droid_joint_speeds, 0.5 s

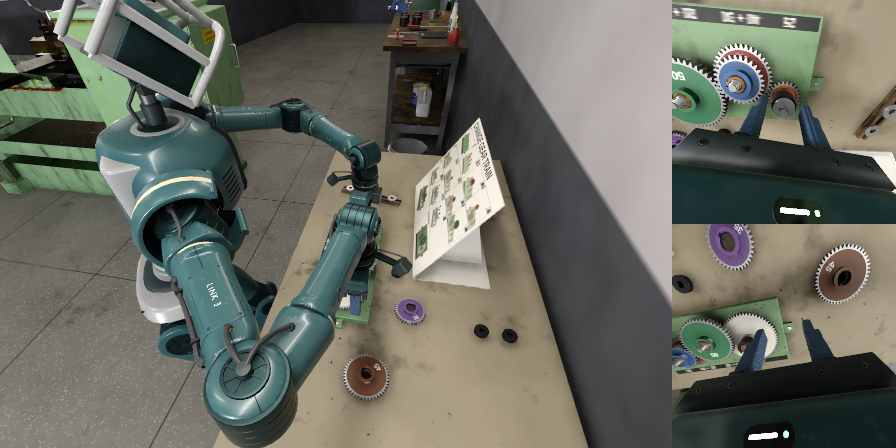R joints 109 86 -109 133 -89 89 79, 310 -330 111, 0 0 -100, -52 -85 0, 50. L joints 84 2 -89 78 -96 89 33, 452 -69 71, 1 0 -100, 68 73 1, 45. Torso joints 392. Base. Camera 127 -709 687, 26 70 -66, 93 -38 -3

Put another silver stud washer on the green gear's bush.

[0.00, 0.00, 0.00, 0.00, 0.00, 0.00, 0.00, 0.54, 0.06, 0.03, 0.05, 0.03, 0.05, 0.06, 0.00, 0.55, 0.000, 0.000, 0.000, 0.000]
